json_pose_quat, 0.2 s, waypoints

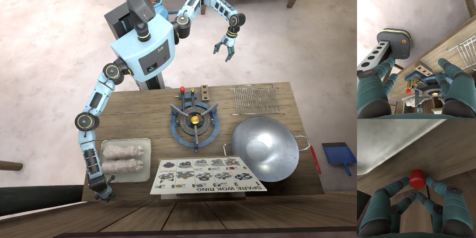R 453 -718 768, 15 -38 -91, 93 36 0, 27, tips 18 -20 131, 19 24 131, -19 6 132, -19 -6 132. L 272 406 930, 4 -34 -94, 100 9 1, 84, tips 18 50 131, 19 -50 131, -19 -49 131, -19 50 131. Base. Camera 710 -294 1831, -30 19 -93, 65 75 -5
{"right": {"position": [0.453, -0.718, 0.768], "rotation": [0.174, 0.552, 0.807, -0.118], "gripper": 0.027, "thumb": [0.018, -0.020, 0.131], "index": [0.019, 0.024, 0.131], "middle": [-0.019, 0.006, 0.132], "ring": [-0.019, -0.006, 0.132]}, "left": {"position": [0.272, 0.406, 0.930], "rotation": [0.132, 0.664, 0.727, -0.112], "gripper": 0.084, "thumb": [0.018, 0.050, 0.131], "index": [0.019, -0.050, 0.131], "middle": [-0.019, -0.049, 0.131], "ring": [-0.019, 0.050, 0.131]}, "base": [0.000, 0.000, 0.000]}

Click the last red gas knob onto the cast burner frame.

{"right": {"position": [0.453, -0.718, 0.771], "gripper": 0.009, "thumb": [0.018, 0.017, 0.107], "index": [0.019, -0.028, 0.090], "middle": [-0.019, -0.041, 0.082], "ring": [-0.019, 0.041, 0.082]}, "left": {"position": [0.272, 0.407, 0.929], "middle": [-0.019, -0.050, 0.131]}}
